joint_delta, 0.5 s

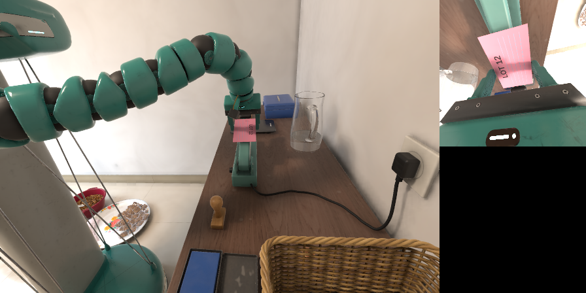R joints 12 30 -22 4 21 -31 -53, 719 177 142, 0 42 -91, -100 0 0, 76. Torso joints 608. Camera 762 -499 402, -18 88 -44, 98 15 -10

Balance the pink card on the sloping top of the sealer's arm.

R494502502496498503498512
